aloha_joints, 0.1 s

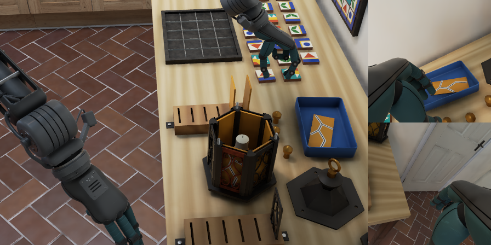R joints -45 15 0 119 13 -35 -4, 265 -260 1005, 1 0 -100, 98 17 1, 96, tips 15 -12 123, 21 106 124, 4 106 125, -13 107 122. L joints -64 18 -3 113 129 33 -65, 128 342 968, 19 -15 -97, -62 -78 0, 38, tips 15 -20 124, 24 -74 125, 6 -73 125, -10 -41 66. Torso joints 701. Base. Camera 733 -498 1752, -55 47 -69, 65 76 0
[-1.109, 0.322, -0.053, 1.973, 2.259, 0.581, -1.135, 0.40, 0.015, -0.020, 0.124, 0.024, -0.074, 0.125, 0.006, -0.073, 0.125, -0.010, -0.041, 0.066, -0.792, 0.254, -0.002, 2.074, 0.233, -0.617, -0.074, 1.00, 0.015, -0.012, 0.123, 0.021, 0.106, 0.124, 0.004, 0.106, 0.125, -0.013, 0.107, 0.122, 0.701, 0.000, 0.000, 0.000]

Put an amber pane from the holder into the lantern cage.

[-1.151, 0.261, -0.141, 2.073, 2.240, 0.791, -1.271, 0.40, 0.015, -0.021, 0.124, 0.024, -0.074, 0.125, 0.006, -0.073, 0.125, -0.010, -0.041, 0.066, -0.791, 0.253, -0.003, 2.074, 0.233, -0.617, -0.074, 1.00, 0.015, -0.012, 0.123, 0.021, 0.106, 0.124, 0.004, 0.106, 0.125, -0.013, 0.107, 0.122, 0.701, 0.000, 0.000, 0.000]
